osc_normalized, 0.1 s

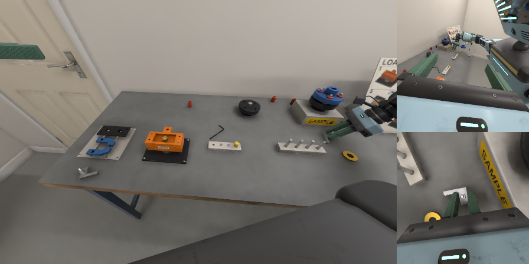R 429 -666 26, 25 41 -88, 86 -52 0, 20. L 439 198 375, -11 -99 -7, -99 11 -1, 110. Base. Head -14 47. Camera 193 -19 445, 66 -16 -73, -24 -97 0

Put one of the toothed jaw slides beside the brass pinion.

[0.000, 0.000, 0.000, 0.000, 0.000, 0.000, 0.46, 0.000, 0.000, 0.000, 0.000, 0.000, 0.000, -1.00, 0.000, 0.000, 0.000, 0.000, 0.000]
